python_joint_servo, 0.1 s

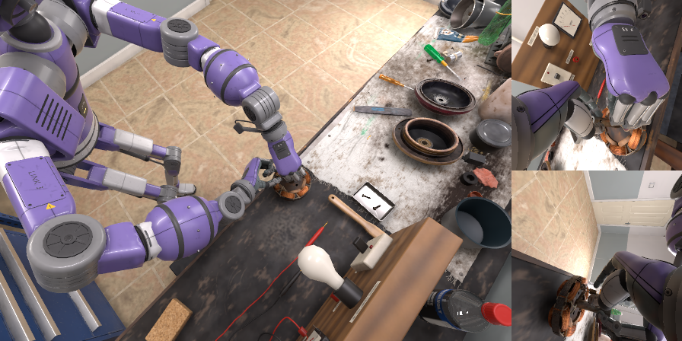R joints -59 123 54 92 18 19 -7, 600 -198 86, 80 18 -57, -22 98 0, 6, tips 15 31 124, 15 63 125, 7 42 71, -10 40 65. L joints 107 -14 -83 37 76 -45 -34, 644 -202 108, 33 8 -94, -22 97 0, 9, tips 15 -33 124, 21 -59 125, 4 -56 125, -12 -52 122. Torso joints 376. Camera 581 -500 757, -5 43 -90, 100 -3 -7
right.servo_j([-1.026, 2.144, 0.944, 1.599, 0.312, 0.340, -0.117])
right.gripper.move(0.006)
right.move_thumb(0.015, 0.031, 0.124)
right.move_index(0.015, 0.063, 0.125)
right.move_middle(0.007, 0.042, 0.071)
right.move_ring(-0.010, 0.040, 0.065)
left.servo_j([1.866, -0.236, -1.441, 0.648, 1.324, -0.777, -0.599])
left.gripper.move(0.009)
left.move_thumb(0.015, -0.033, 0.124)
left.move_index(0.021, -0.059, 0.125)
left.move_middle(0.004, -0.056, 0.125)
left.move_ring(-0.012, -0.052, 0.122)
torso.move(0.376)

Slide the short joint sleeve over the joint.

right.gripper.move(0.007)
right.move_thumb(0.016, 0.031, 0.125)
right.move_index(0.015, 0.062, 0.126)
right.move_middle(0.007, 0.042, 0.073)
right.move_ring(-0.010, 0.040, 0.066)
left.servo_j([1.867, -0.235, -1.441, 0.650, 1.323, -0.778, -0.599])
left.gripper.move(0.000)
left.move_thumb(0.014, -0.046, 0.120)
left.move_index(0.021, -0.051, 0.123)
left.move_middle(0.005, -0.051, 0.123)
left.move_ring(-0.012, -0.053, 0.122)
